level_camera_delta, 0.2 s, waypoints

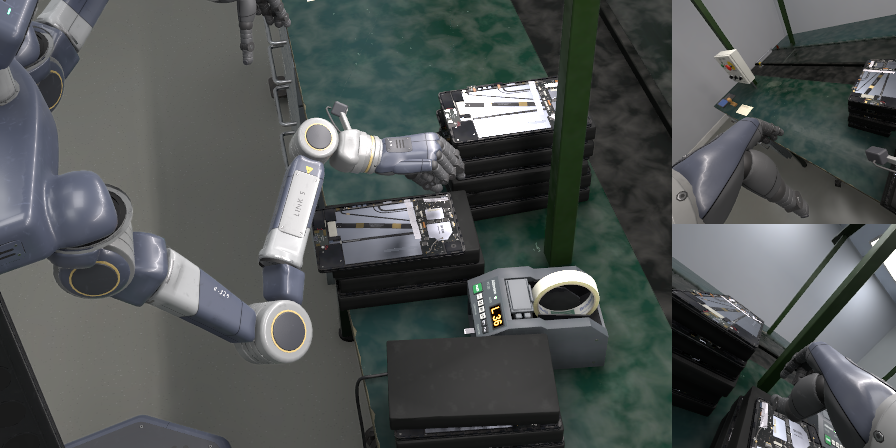R 92 1226 1342, 54 84 3, 84 -54 4, 15, tips 15 26 125, 15 69 126, 6 43 74, -10 40 66, -21 39 60. L -190 1051 1513, 18 97 -14, -45 -4 -89, 96, tips 15 12 123, 21 -106 124, 4 -106 125, -13 -107 122, -28 -104 102. Camera 1386, -5 70 71, 100 7 0

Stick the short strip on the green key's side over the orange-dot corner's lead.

R501521500500500505501t500500500i500500500m500500501r500500500l501500500 L500500500
